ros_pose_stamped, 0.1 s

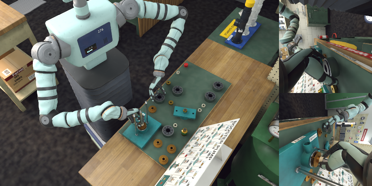R 468 -44 91, 66 15 -74, -19 98 2, 6, tips 13 25 104, 13 51 105, 6 37 55. L 380 157 36, 66 -6 -75, 9 100 0, 47, tips 13 1 105, 13 -79 106, 5 -37 62. Base. Camera 949 -385 1144, -48 35 -80, 64 76 -5
right_pose: {position: {x: 0.4676, y: -0.0438, z: 0.0912}, orientation: {x: -0.085, y: 0.928, z: 0.045, w: 0.359}}
right_gripper: {position: 0.0060}
right_thumb: {thumb_x: 0.0129, thumb_y: 0.0252, thumb_z: 0.1043}
right_index: {index_x: 0.0130, index_y: 0.0509, index_z: 0.1054}
right_middle: {middle_x: 0.0058, middle_y: 0.0368, middle_z: 0.0553}
left_pose: {position: {x: 0.3795, y: 0.1568, z: 0.0362}, orientation: {x: 0.041, y: 0.933, z: -0.014, w: 0.357}}
left_gripper: {position: 0.0468}
left_thumb: {thumb_x: 0.0129, thumb_y: 0.0014, thumb_z: 0.1046}
left_index: {index_x: 0.0127, index_y: -0.0794, index_z: 0.1055}
left_middle: {middle_x: 0.0052, middle_y: -0.0366, middle_z: 0.0625}
base: {forward: 0.0000, left: 0.0000, turn_left: 0.000}

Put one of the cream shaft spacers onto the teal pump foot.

right_pose: {position: {x: 0.4665, y: -0.0440, z: 0.0917}, orientation: {x: -0.085, y: 0.928, z: 0.045, w: 0.360}}
right_gripper: {position: 0.0033}
right_thumb: {thumb_x: 0.0129, thumb_y: 0.0262, thumb_z: 0.1043}
right_index: {index_x: 0.0130, index_y: 0.0499, index_z: 0.1054}
right_middle: {middle_x: 0.0057, middle_y: 0.0367, middle_z: 0.0555}
left_pose: {position: {x: 0.3796, y: 0.1568, z: 0.0363}, orientation: {x: 0.041, y: 0.933, z: -0.014, w: 0.357}}
left_gripper: {position: 0.0399}
left_thumb: {thumb_x: 0.0129, thumb_y: -0.0037, thumb_z: 0.1046}
left_index: {index_x: 0.0127, index_y: -0.0754, index_z: 0.1055}
left_middle: {middle_x: 0.0052, middle_y: -0.0367, middle_z: 0.0626}
base: {forward: -0.0001, left: -0.0001, turn_left: 0.000}
